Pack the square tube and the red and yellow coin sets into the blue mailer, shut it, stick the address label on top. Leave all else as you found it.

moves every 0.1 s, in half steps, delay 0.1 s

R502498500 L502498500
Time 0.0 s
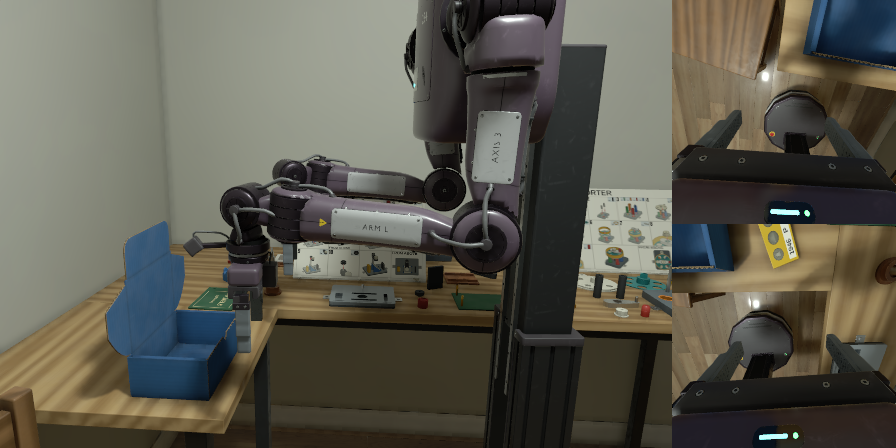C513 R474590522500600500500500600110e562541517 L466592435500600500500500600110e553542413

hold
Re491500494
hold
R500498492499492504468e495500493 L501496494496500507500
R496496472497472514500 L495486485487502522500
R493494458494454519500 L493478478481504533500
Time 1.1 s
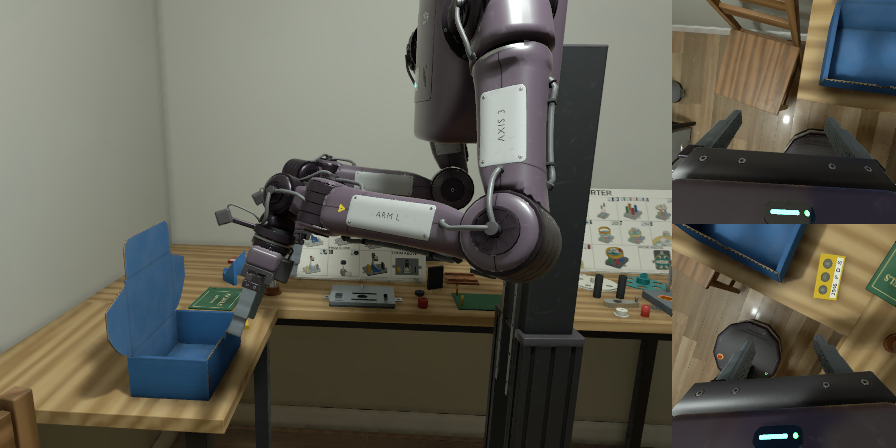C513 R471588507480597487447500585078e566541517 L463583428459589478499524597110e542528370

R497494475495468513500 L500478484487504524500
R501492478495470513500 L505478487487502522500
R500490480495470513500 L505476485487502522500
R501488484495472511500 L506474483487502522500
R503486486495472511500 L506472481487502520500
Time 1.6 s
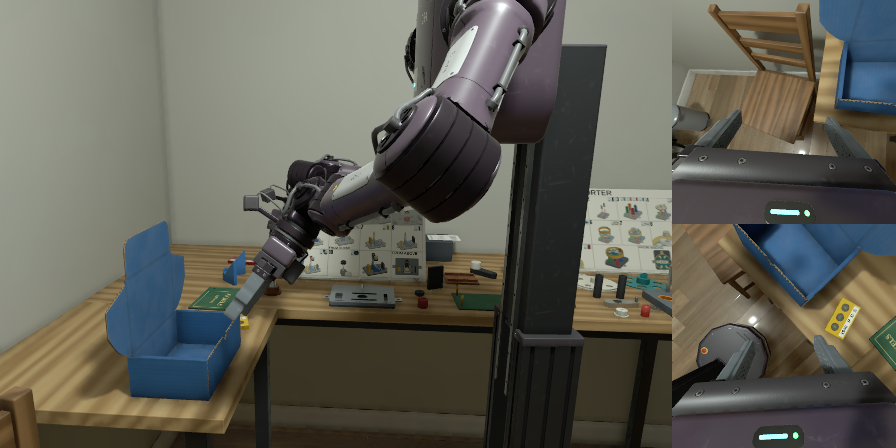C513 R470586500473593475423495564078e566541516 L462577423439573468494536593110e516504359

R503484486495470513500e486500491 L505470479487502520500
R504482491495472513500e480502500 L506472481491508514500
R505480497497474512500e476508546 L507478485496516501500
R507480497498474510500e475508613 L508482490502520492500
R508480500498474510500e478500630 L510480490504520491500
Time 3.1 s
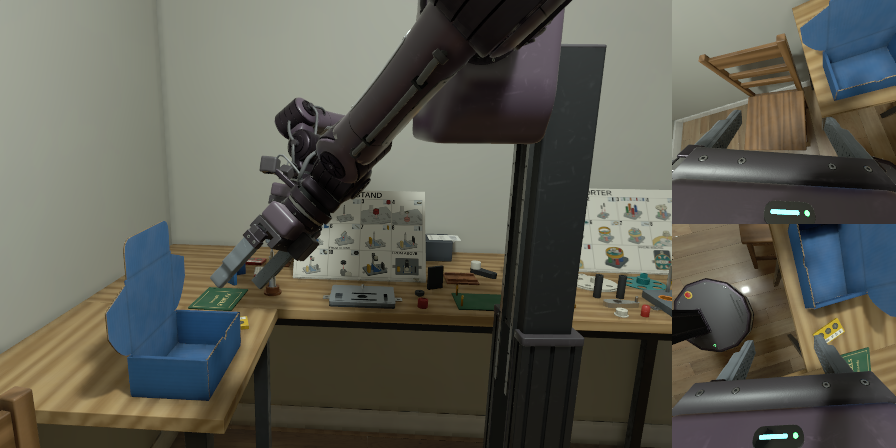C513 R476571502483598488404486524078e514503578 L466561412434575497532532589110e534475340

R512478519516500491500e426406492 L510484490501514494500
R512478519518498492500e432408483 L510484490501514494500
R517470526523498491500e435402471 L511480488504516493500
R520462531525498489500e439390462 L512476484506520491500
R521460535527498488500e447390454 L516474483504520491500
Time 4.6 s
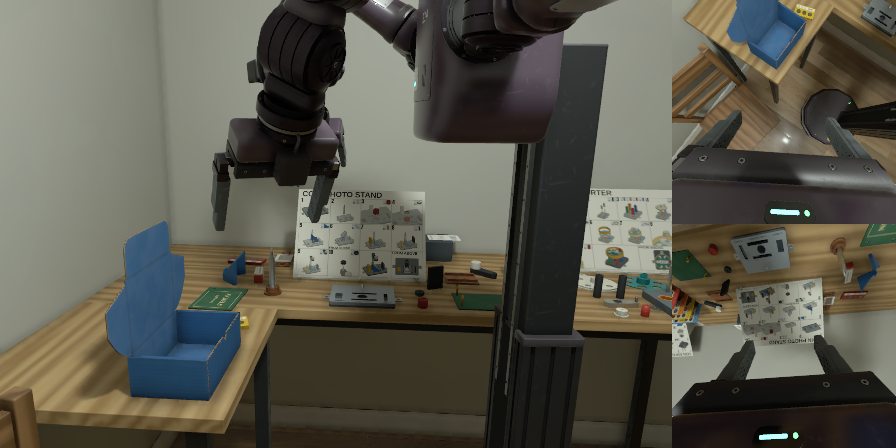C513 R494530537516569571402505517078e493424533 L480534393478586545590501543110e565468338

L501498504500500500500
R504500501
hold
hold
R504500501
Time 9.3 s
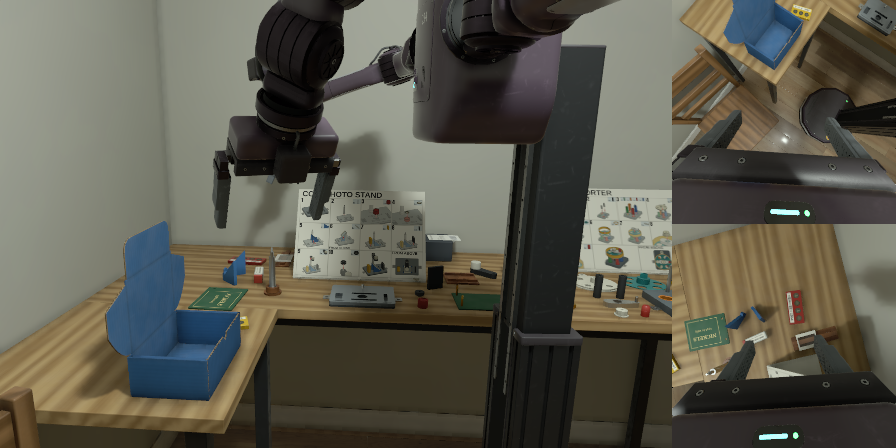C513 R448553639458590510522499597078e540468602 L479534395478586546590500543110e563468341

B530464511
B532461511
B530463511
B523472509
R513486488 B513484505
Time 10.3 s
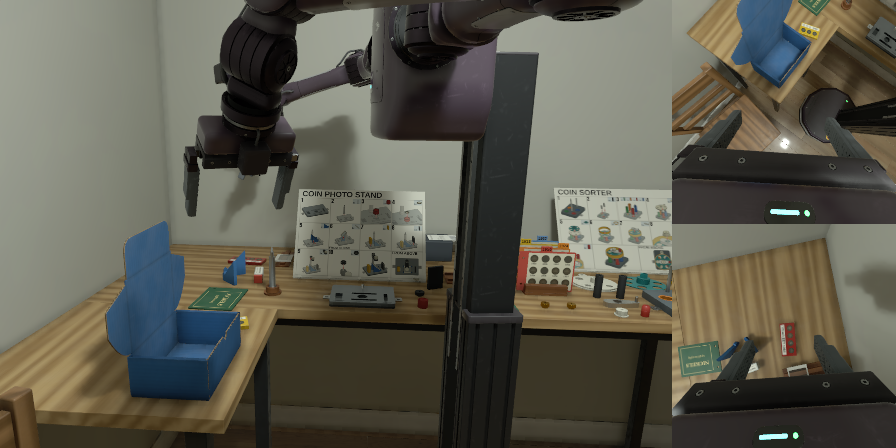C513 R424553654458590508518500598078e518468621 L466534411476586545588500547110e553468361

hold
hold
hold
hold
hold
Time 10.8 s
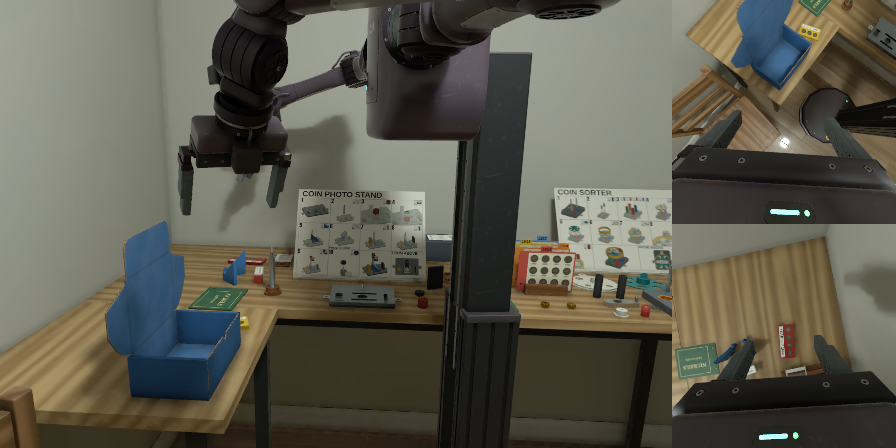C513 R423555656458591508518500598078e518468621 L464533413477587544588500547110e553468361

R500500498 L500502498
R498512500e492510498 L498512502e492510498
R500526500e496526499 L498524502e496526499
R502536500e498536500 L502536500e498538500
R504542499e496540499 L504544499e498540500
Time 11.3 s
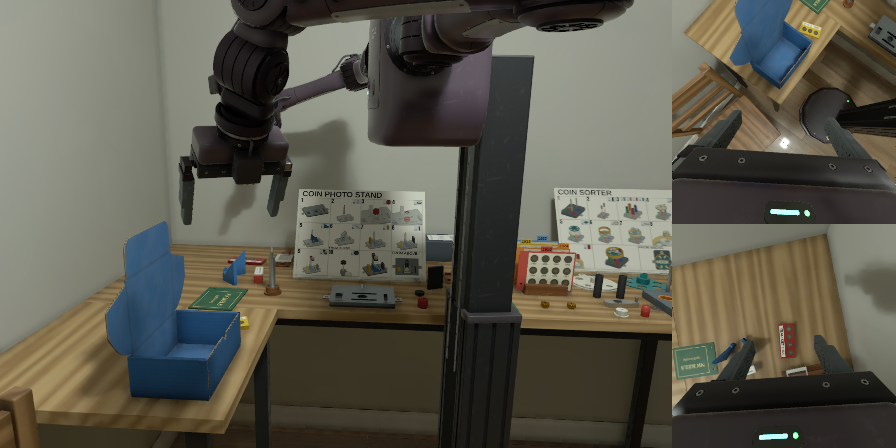C513 R423560656459591508518500598078e517472621 L464539413477587544588500547110e552473361

R505546497e494542499 L505550497e496540499
R505542497e494542499 L503546497e496540499
R502538498e494540499 L502540498e496540499
R500536498e494538499 L502538498e496540499
R500534498e496536499 L502534498e496538499
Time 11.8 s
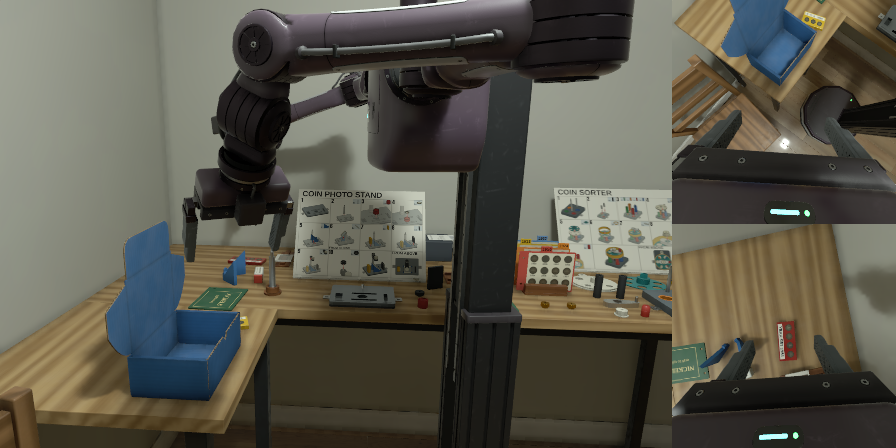C513 R423573655458591508518500598078e517484621 L464552413477587544588500547110e552484361

R502534498e496536499 L502534498e496536499
R504534499e496536499 L504538499e496536499
R504532499e496534499 L502534498e496534499
R502528498e496532499 L502528498e496532499
R500528498e496532499 L502528498e496532499
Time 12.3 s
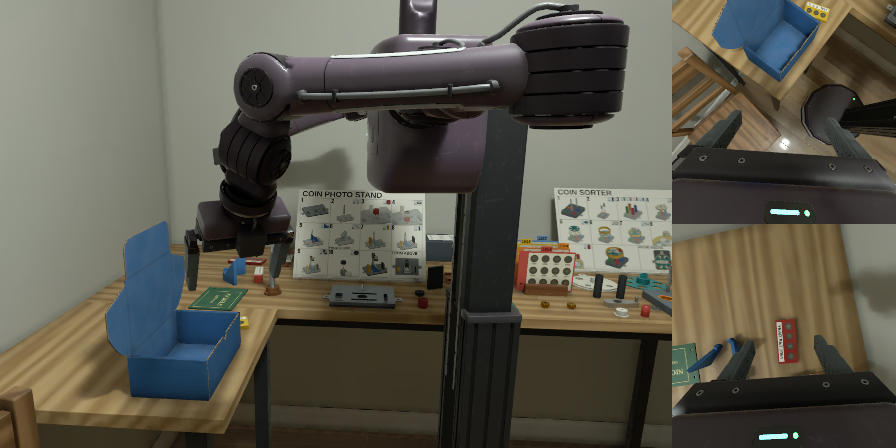C513 R423582655458591508518500598078e517494621 L464561413477587544588500547110e552494361

R502530498e496532499 L502532498e496532499
R502530498e496532499 L502532498e496532499
R502528498e498532500 L502530498e496532499
R502520498e500532500 L502522498e496534499
R504508499e500520500 L502510498e496522499
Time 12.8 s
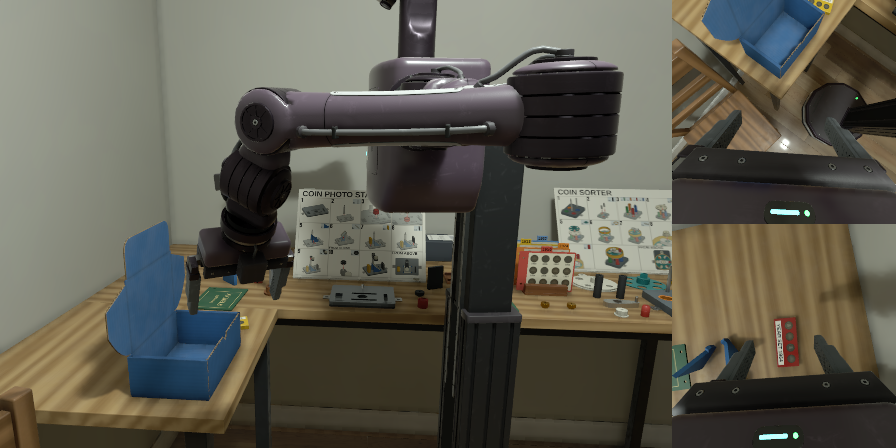C513 R423591655458591508518500598078e517503621 L464569413477587544588500547110e552503361

Re500508500
hold
R500498498
R500498498
R502502498
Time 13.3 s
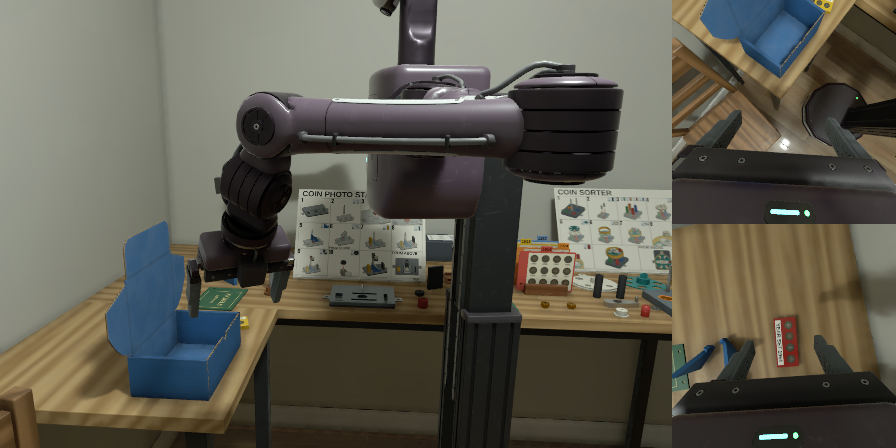C513 R423591655458591508518500598078e517504621 L464570413477587544588500547110e552505361

R502526498
R502554498
R504570499
R504576499
R502578498
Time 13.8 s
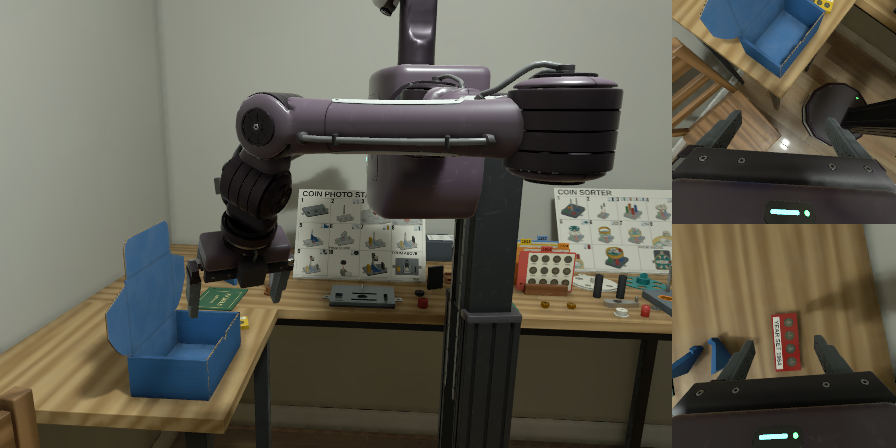C513 R423606655458591508518500598078e512506620 L464570413477587544588500547110e552505361

R502576498
R505566497
R505556497
R502546498
R502538498
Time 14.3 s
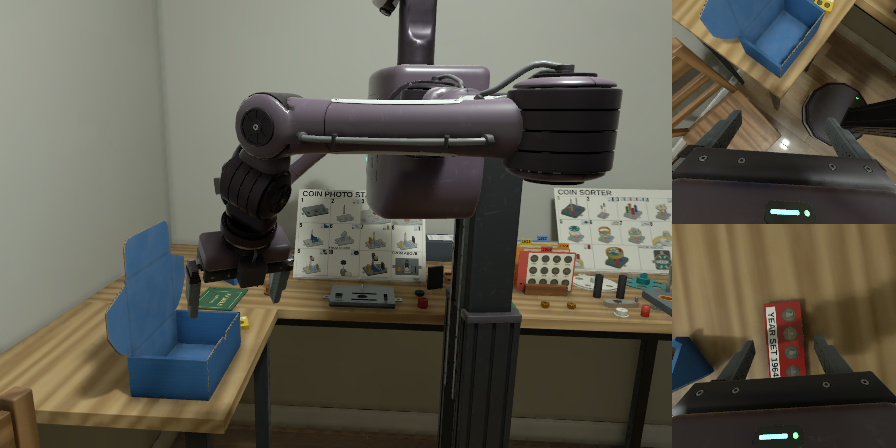C513 R423624655458591508518500598078e503514616 L464570413477587544588500547110e552505361

R502520498
hold
R502498500
hold
R502498498500500500468
hold
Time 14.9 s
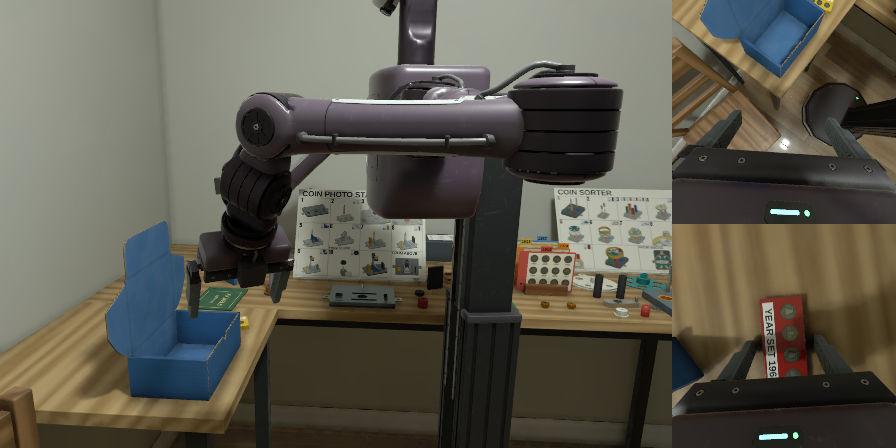C513 R424627655458591508518500598078e502516615 L464570413477587544588500547110e552505361

hold
hold
hold
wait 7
R500498500
hold
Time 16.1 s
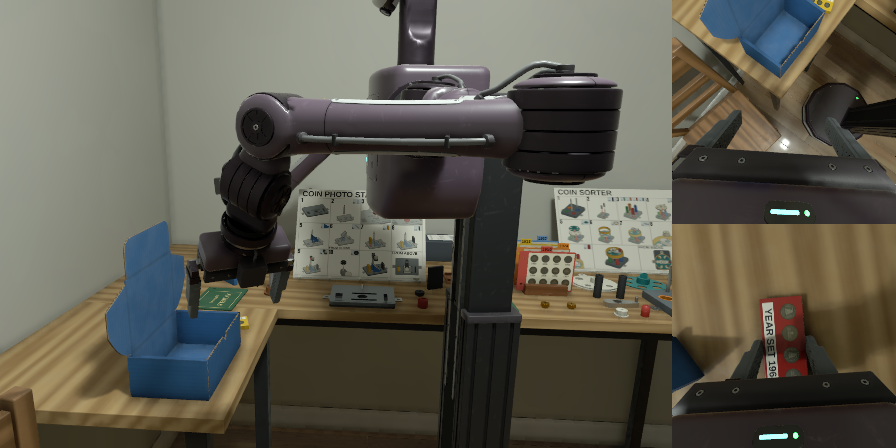C513 R424627655458591508518500598055e502516615 L464570413477587544588500547110e552505361

hold
hold
R502468498
R499436494
R493422478500494500500
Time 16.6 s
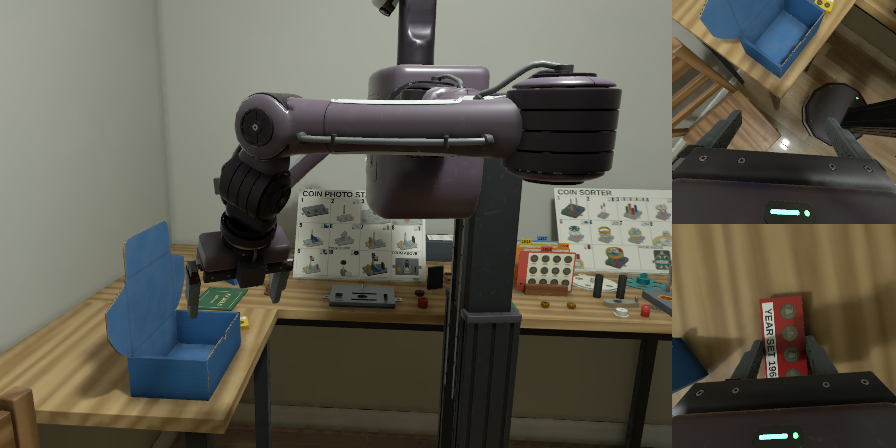C513 R423621655458591508518500598055e505512617 L464570413477587544588500547110e552505361

R481422455500488500500
R466424429500480500500
R456428409502474502500
R457432398502470502500
R465436396500470500500
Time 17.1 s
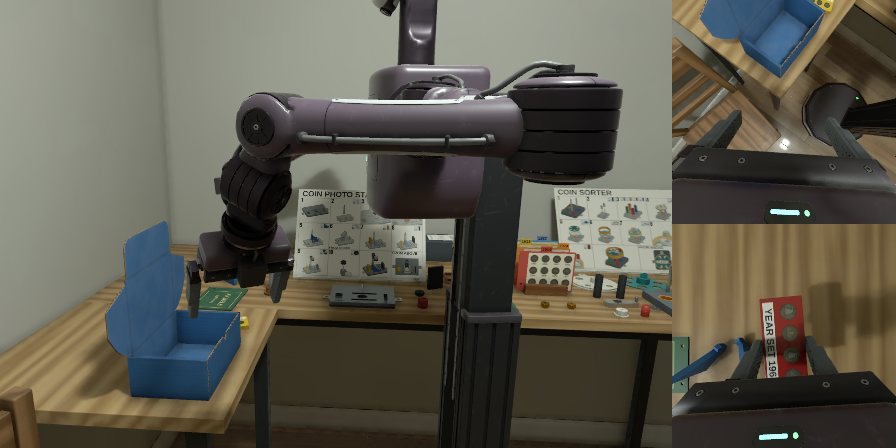C513 R414601635457590500498499600055e511506619 L464570413477587544588500547110e552505361

R479442389500472500500
R493450382500472502500
R506460378500468502500
R519466377500466502500
R528474379500466500500
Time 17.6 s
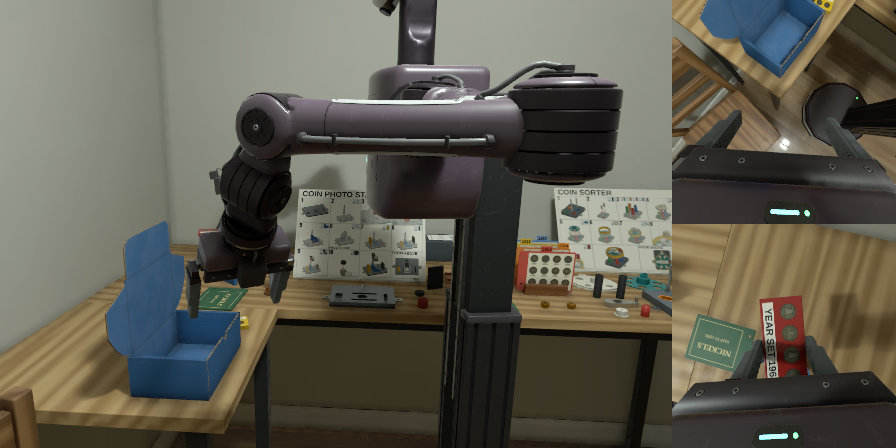C513 R413589602458590488469498595055e513504620 L464570413477587544588500547110e552505361

R535478379500468500500e500492500 Le498500500
R539484378500468500500e496494499
R541486378500468502500e492496498
R543490378500470500500e481496494
R541490378500470500500e468492489
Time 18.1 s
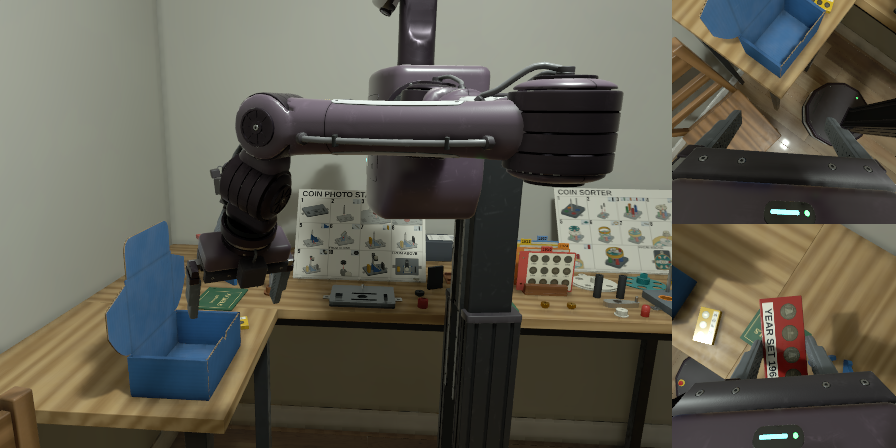C513 R423584568463590476442497581055e512503620 L464570413477587544588500547110e552505361

R539494379500470500500e458490487
R535496379498470500500
R533500378498470498500
R531502378500470500500
R527504377500470500500e416490453
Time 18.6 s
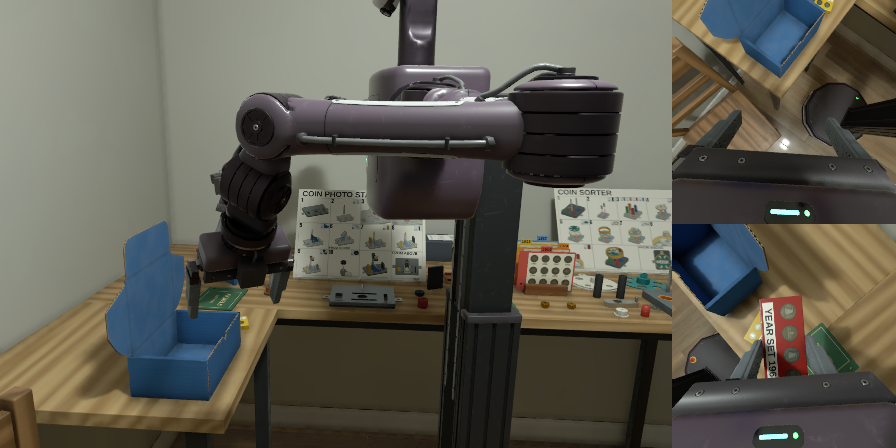C513 R432584534472590467421497561055e496501613 L464570413477587544588500547110e552505361

R523508376498470500500e409490439
R515512376498468500500e409496429
R510516377498466500500e412504417
R504520380500468498500e417508410
R493522382500472498500e424512399
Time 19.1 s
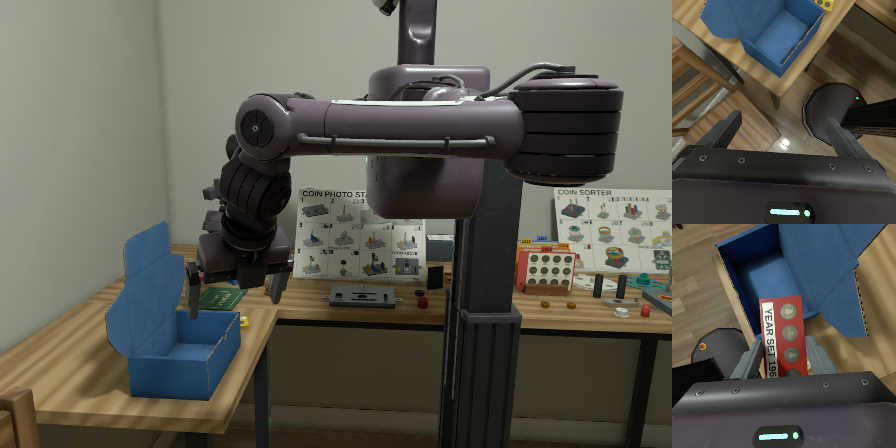C513 R435589499485590460406499534055e472500593 L464570413477587544588500547110e552505361

R484530384500472500500e433516387
R477532389500470500500e443520387
R478528405500474500500e459520397
R480522424500480500500e476518413
R490512461500488500500e487510448
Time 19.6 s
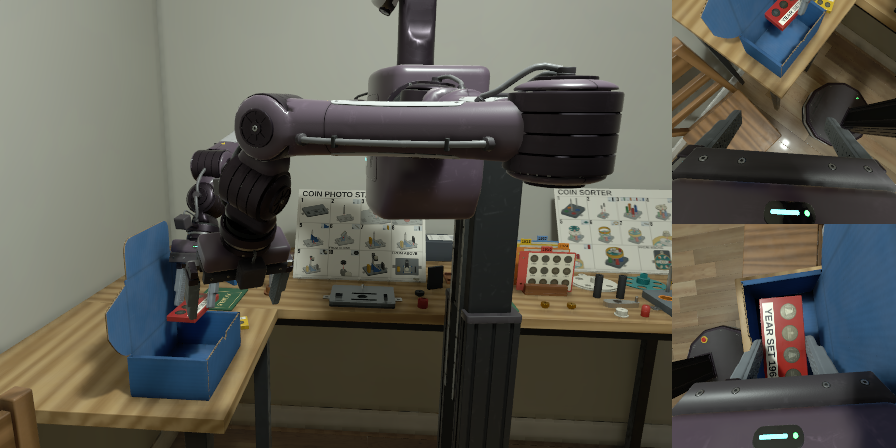C513 R429597470496591458400500509055e458505564 L464570412477587544588500547110e552505361

hold
R501498506
hold
R501502504
R501518513
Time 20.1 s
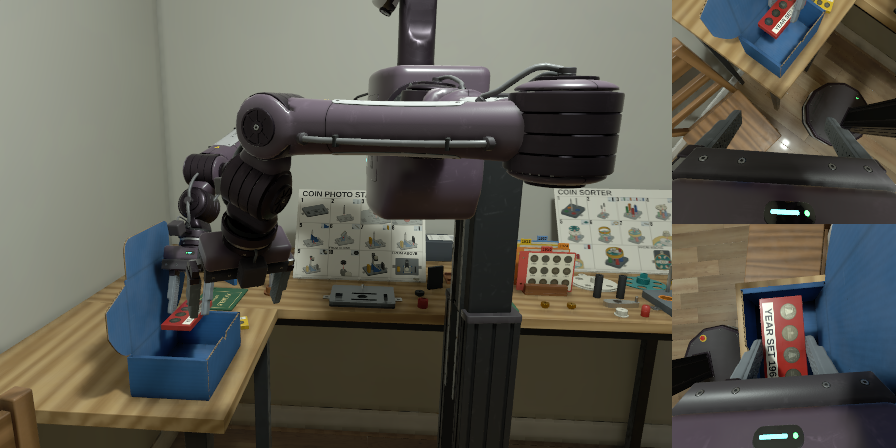C513 R429598469497591458400500507055e458505562 L464570413476587544588500547110e552505361

R502540521
R502554519498502500500
R501562513
R503568507
R502568502e501536478
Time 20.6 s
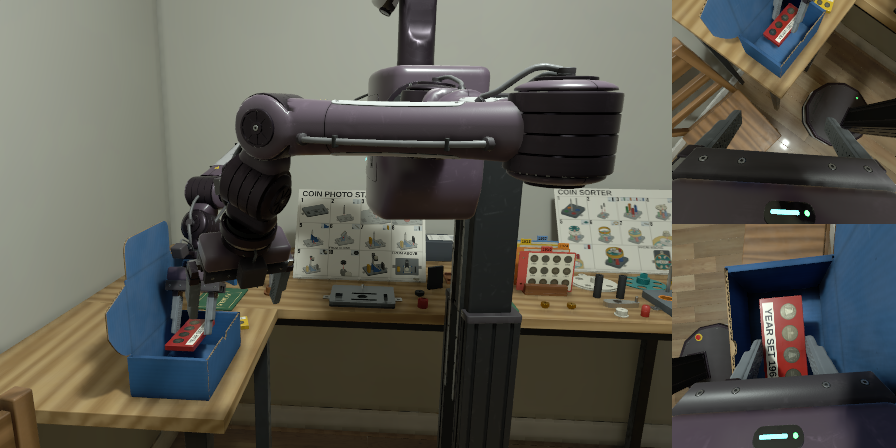C513 R429612472497591458400501508055e458512563 L464570413477587544588500547110e552505361

R502558500e501528478
R502544502
R503532503
R501522504
R502510502
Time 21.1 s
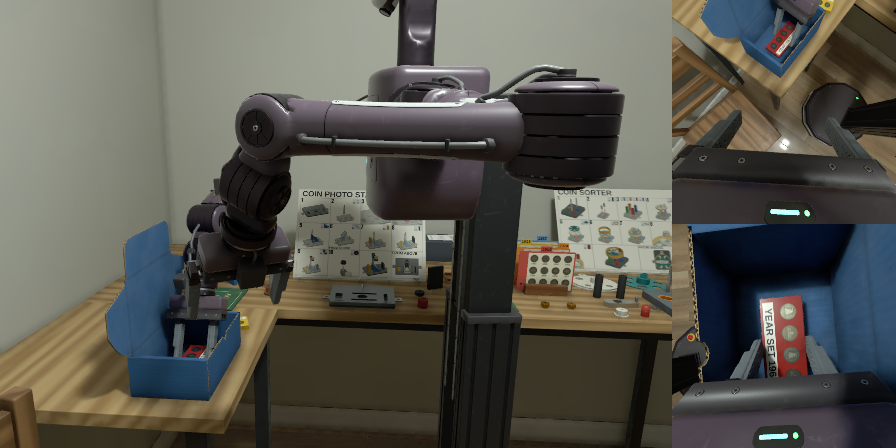C513 R429626472497591458400500508055e459521558 L464570412477587544588500547110e552505361

hold
hold
R502498502
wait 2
R501498504
R501498506
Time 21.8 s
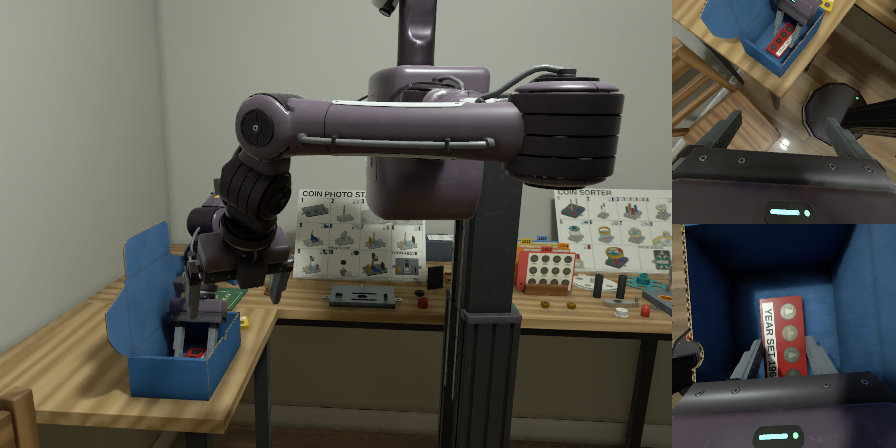C513 R429627473497591458400500508055e459521558 L464570412477587544588500547110e552505361

hold
hold
hold
R502498500500500500523
hold
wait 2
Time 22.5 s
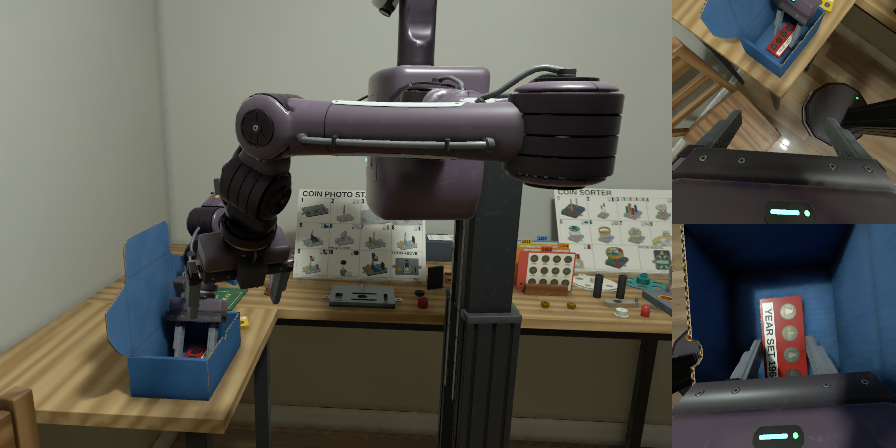C513 R429627473497591458400500508062e459521558 L464570412477587544588500547110e552505361

hold
hold
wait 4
R502466502
R503434503
R503414505e495448521
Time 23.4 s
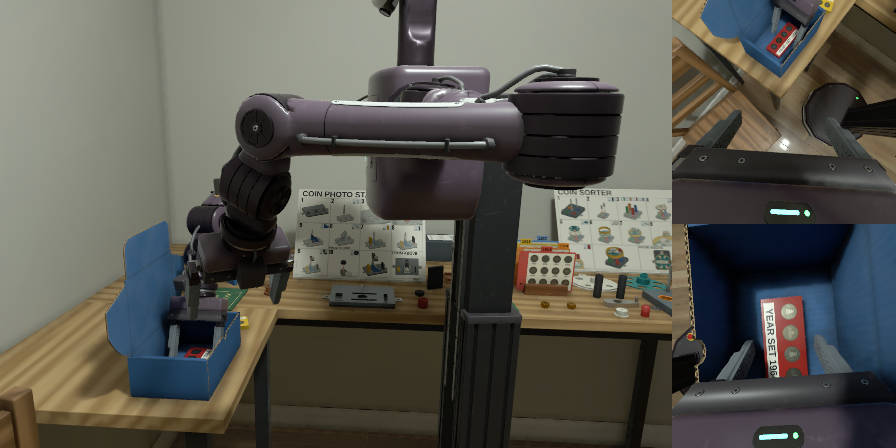C513 R428621473497591458400500508078e459517561 L464570412477587544588500547110e552505361

R505406507500502500500 Le496490499
R505408515502512498500
R506418528507526495500
R509430541510540494500
R510442549510550492500
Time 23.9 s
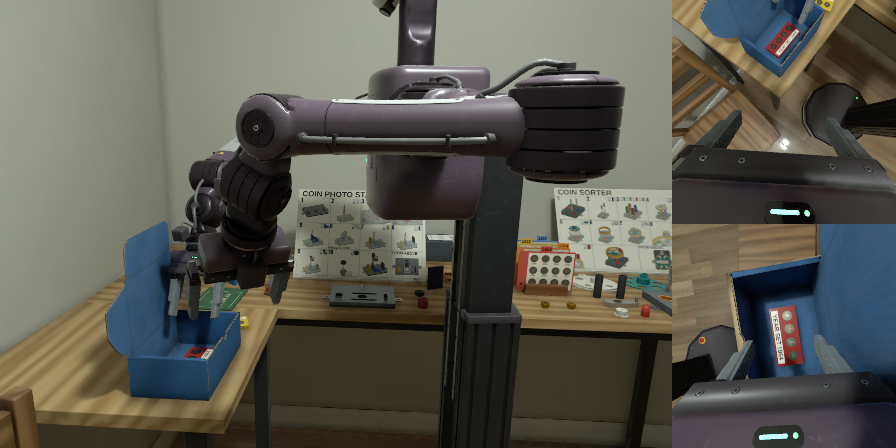C513 R430598477492592462403501523078e460504570 L464570412477586544588500547110e552504361

R512452558510552492500e512472531
R512460566510552492500e512476529
R510476574510552490500e514484530 Le494504499
R511496582511552488500
R511520592513552486500
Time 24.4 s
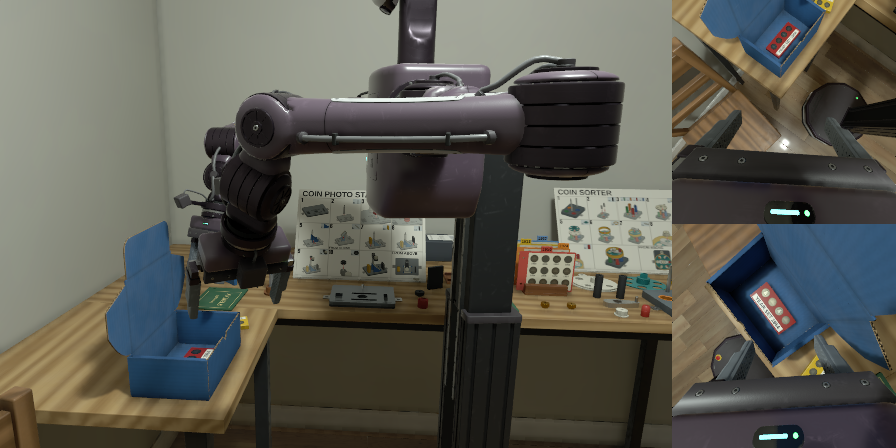C513 R432588493485596475423504564078e463499578 L464570412477587544588500547110e552504361

R510542596516550483500
R511566590517548479500
R512578578515544479500e498528498
R510572559512536482500
R509558543511526488500
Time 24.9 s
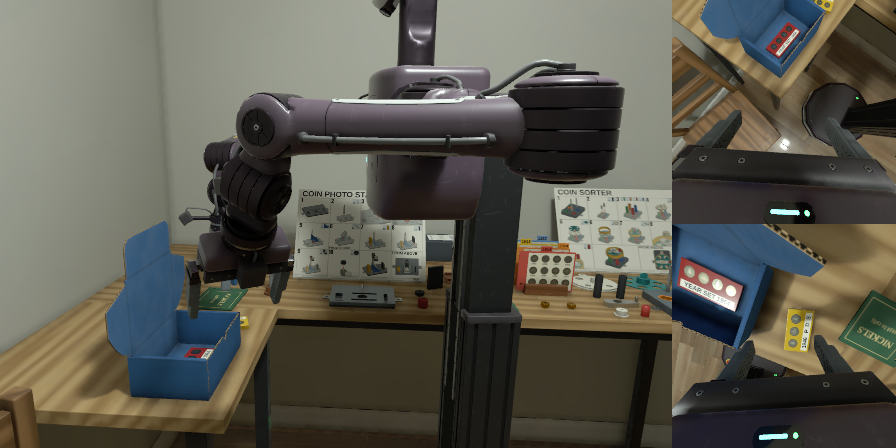C513 R435601517494600495462503592078e466504584 L464570413477587544588500547110e552504361

R507534524506514493500
R504508509
hold
hold
hold
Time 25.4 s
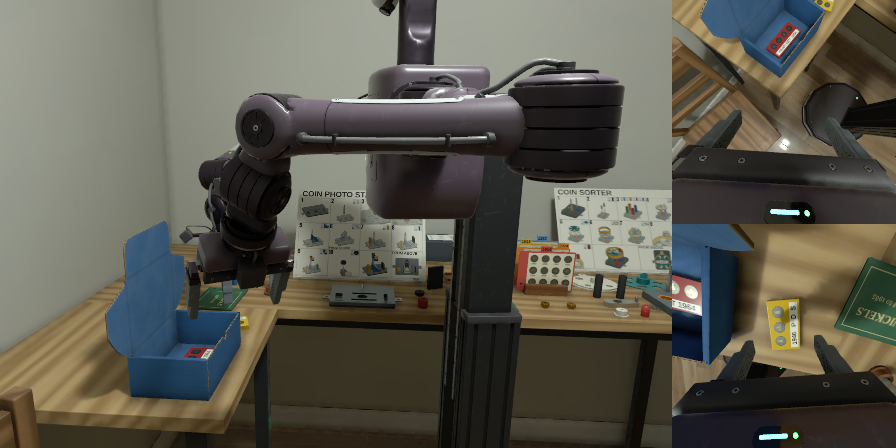C513 R436609523500600500474500596078e465508583 L464570412477587544588500547110e552504361

hold
R500500500
hold
hold
hold
R502528502500502500500
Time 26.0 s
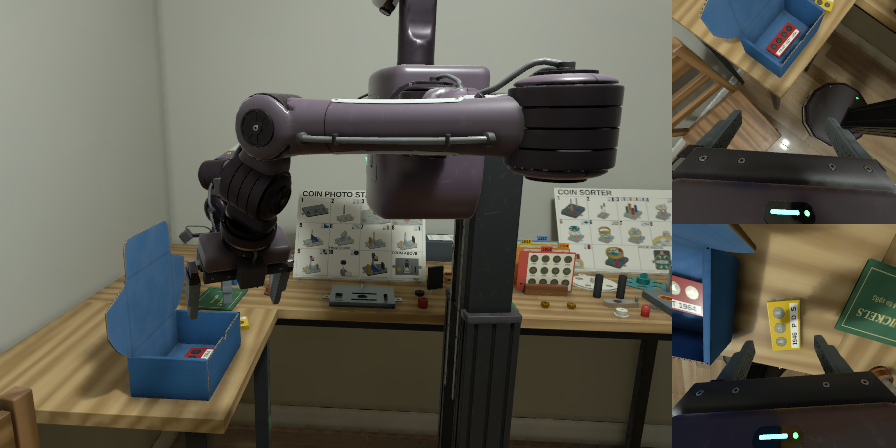C513 R435609523500600500473500596078e465508582 L464570412477587544588500547110e552504361

R499558504
R499564504500502500500
R501556504
R501548504e496524483
R502540502e495516485
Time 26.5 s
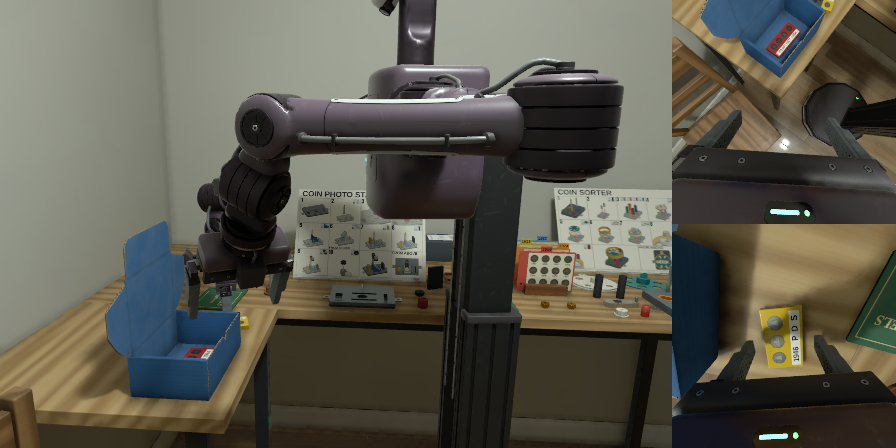C513 R435625523500600500475500597078e464516579 L464570412477587544588500547110e552504361

R502522502
hold
R502498500
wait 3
R502500502500500500468
hold
hold
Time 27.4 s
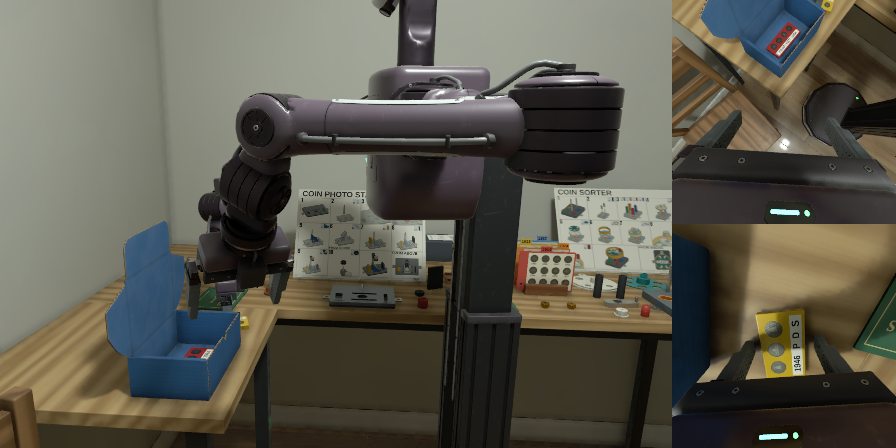C513 R435628523500600500475500597078e464517578 L464570412477587544588500547110e552504361

hold
hold
hold
hold
hold
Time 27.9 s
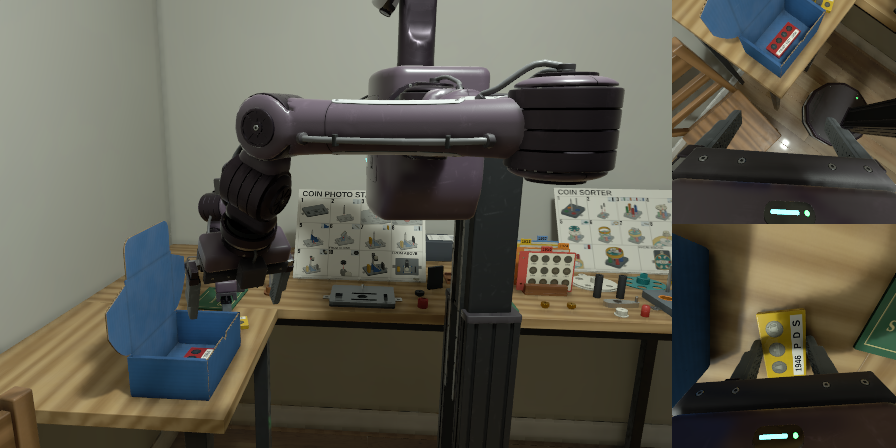C513 R435628523500600500475500597055e464517578 L464570412477587544588500547110e552504361

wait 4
R502466500
R503430497500498502500
R504412482498484508500
R508414463497468514500e496452501
R507422440496456518500
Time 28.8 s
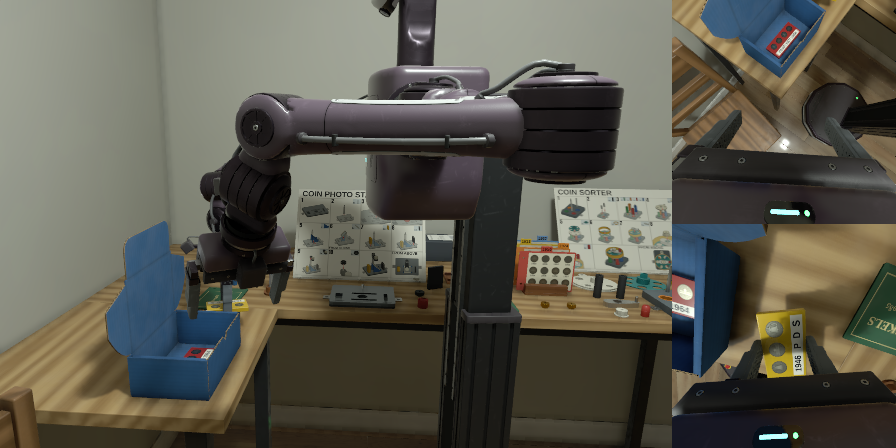C513 R435611519494600498463500593055e464508581 L464570413477587544588500547110e552504361

R509436422498448518500
R507452411499444516500
R500462406500442510500
R491466408503440503500e475472419
R483472417509442496500
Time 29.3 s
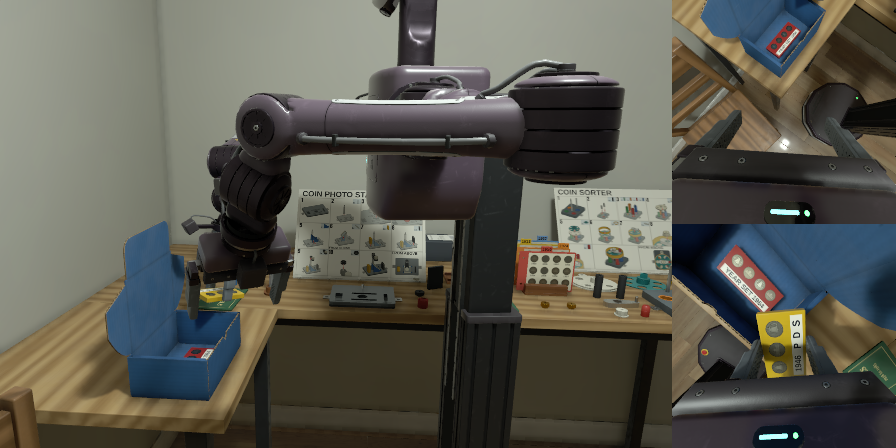C513 R435598494486599492420494560055e459501566 L464570412477587544588500547110e552505361

R478486422512442490500
R477500425511444488500
R480512434511446488500
R482514443510452490500
R491508467505472495500
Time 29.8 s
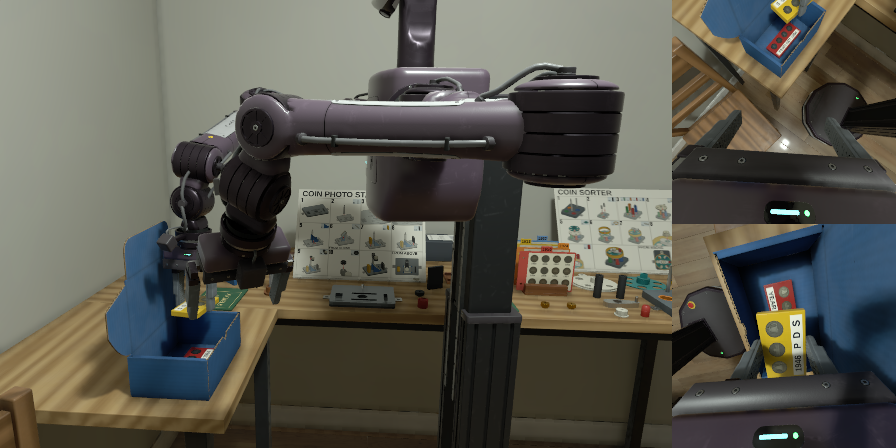C513 R429599474500600500401500511055e457500537 L464570412477587544588500547110e552505361

hold
hold
hold
hold
hold
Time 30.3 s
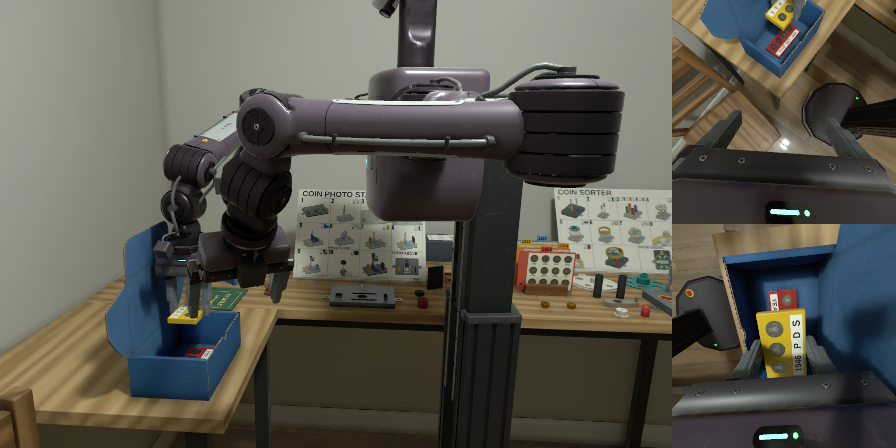C513 R429599473500600500400500508055e457500535 L464570413476587544588500547110e552505361

R502526500
R502556502
R503572503e503540476
R502576502
R502568502
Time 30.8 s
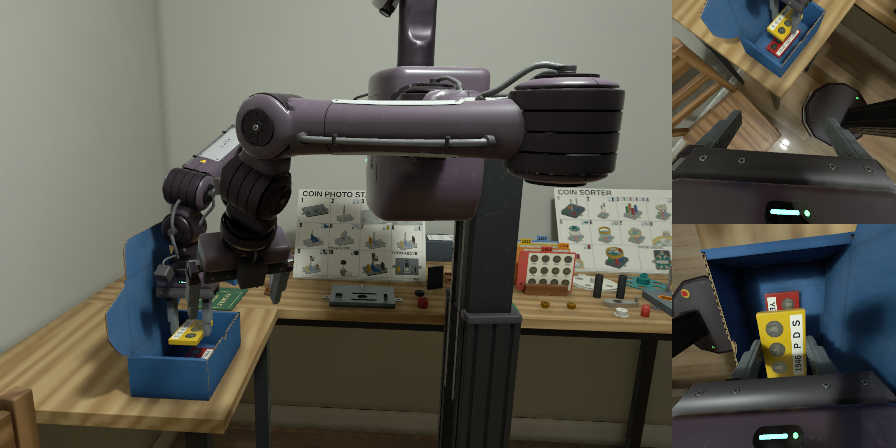C513 R428614472500600500400500508055e458508531 L464570412477587544588500547110e552504361

R503558503
R502540502
R503526503
hold
R502502502
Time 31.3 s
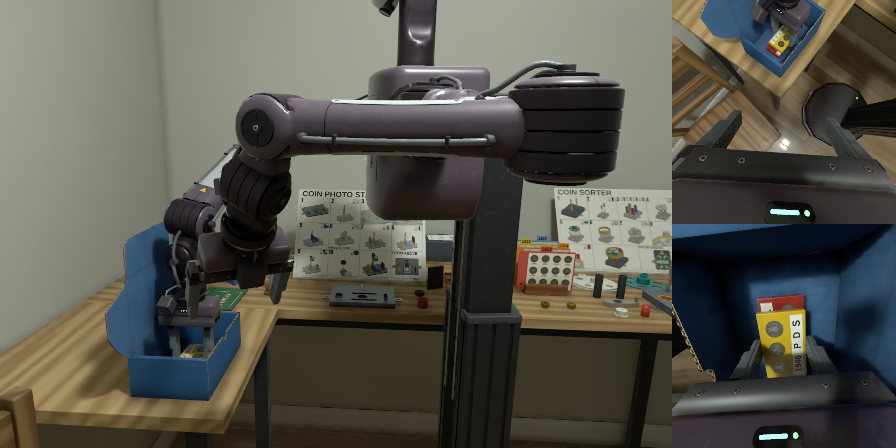C513 R429625473500600500400500508055e459516528 L464570412477587544588500547110e552504361

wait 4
R503498503500500500523
hold
R502498500
hold
hold
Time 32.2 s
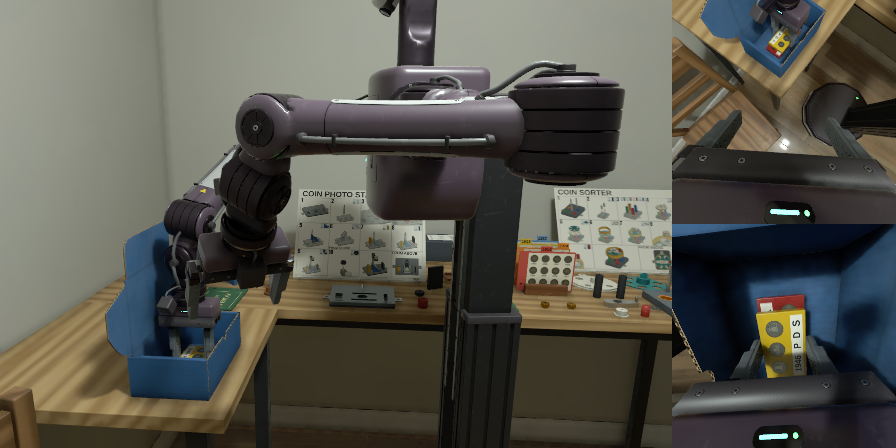C513 R429625472500600500400500508066e460516528 L464570412477587544588500547110e552504361

hold
hold
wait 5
R503496505
hold
R503498503
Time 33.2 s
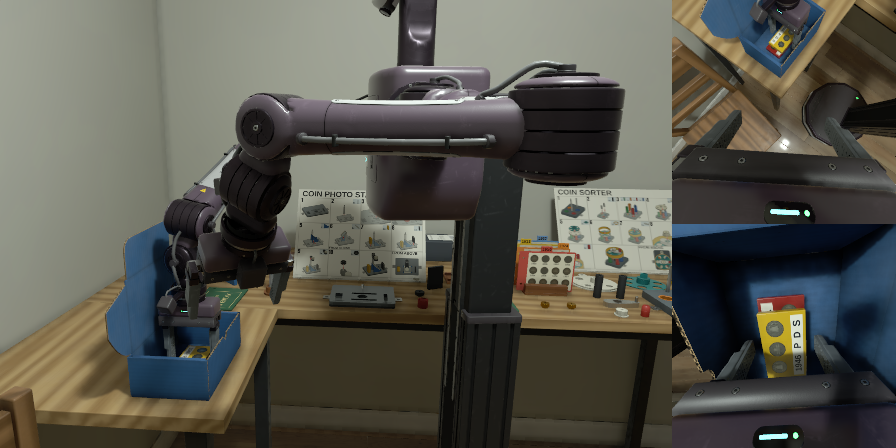C513 R429624473500600500400500508078e459515529 L464570412477587544588500547110e552504361

hold
hold
R502464502
R501428504
R504408509e489442522
R512402519e488436534
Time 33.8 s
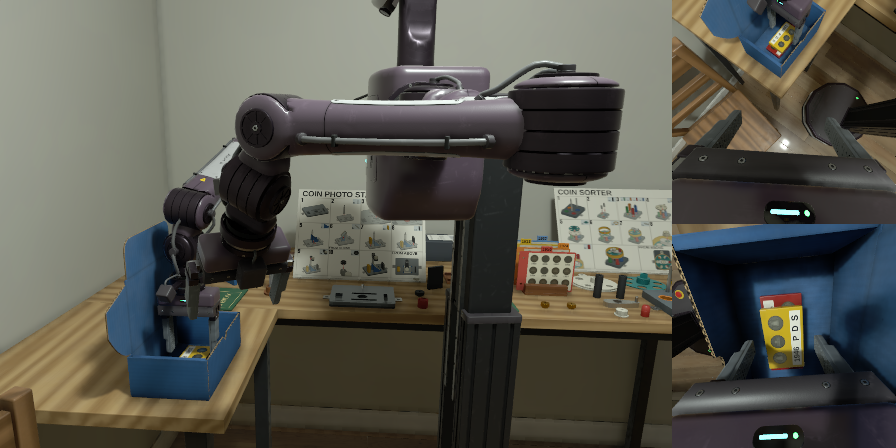C513 R429614473500600500400500508078e458507533 L464570412477586544588500547110e552504361

R520402539500498500500e491436559
R530412562500496500500e497438579
R538420580
R542428591500498500500
R539440603500496500500
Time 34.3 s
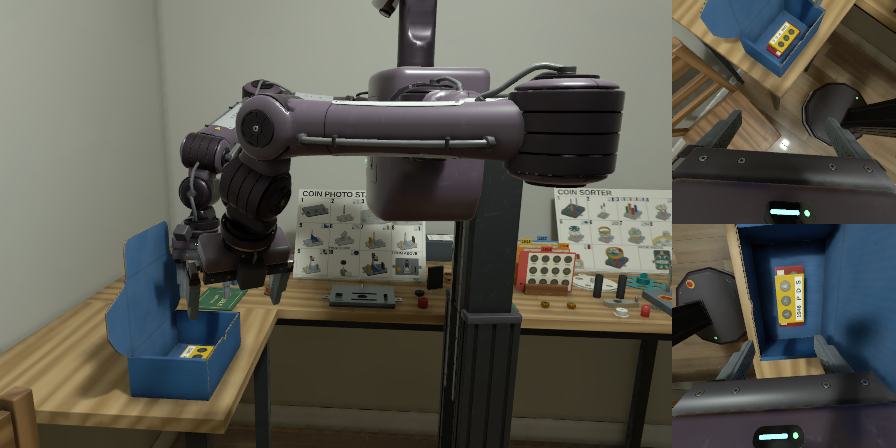C513 R435592485499600500400499506078e457493551 L464570412477586544588500547110e552505361

R537454610500496500500
R534466614500496500500e540476607
R529474619e550470599
R527482622502496498500e561468597
R524490624502496500500e568484593
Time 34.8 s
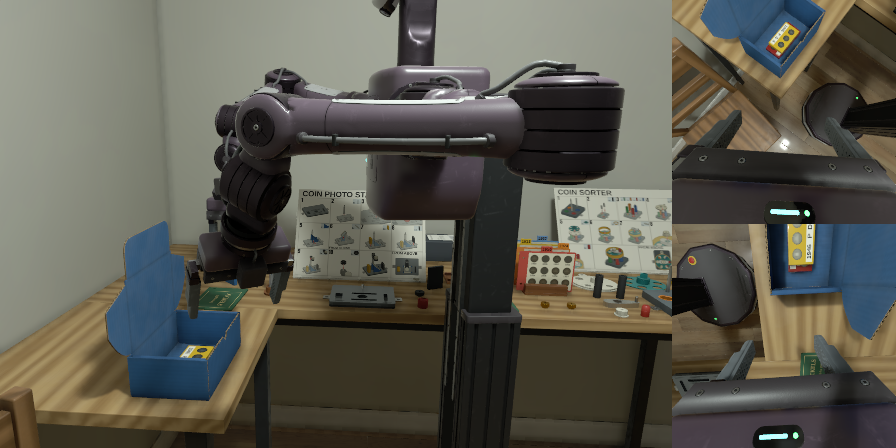C513 R444579519498600499400498503078e471482587 L464570413477586544588500547110e552504361

R523494622500496500500e576504592
R520498623500496500500e582514585
R516506624502496500500
R512510621502496498500
R508518623502496498500
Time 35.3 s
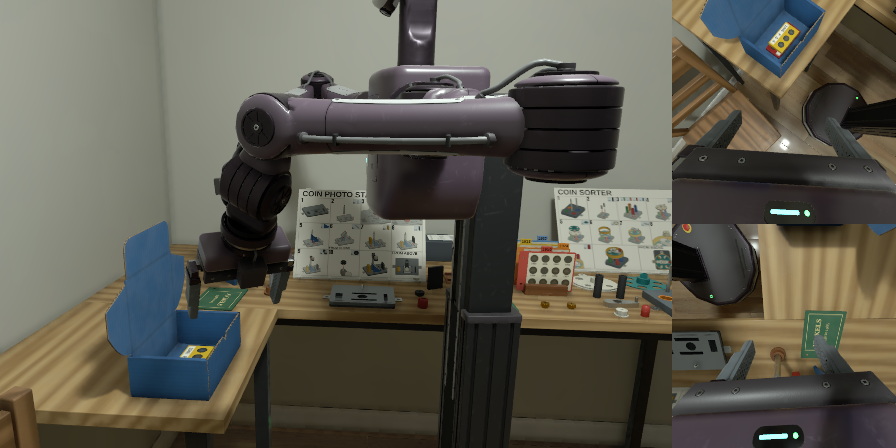C513 R450579552498600499400498498078e495488611 L464570413476586544588500547110e552504361

R504524622502496498500
R501532619502496498500
R493540615502496500500
R486550610502496500500
R479558606502496500500
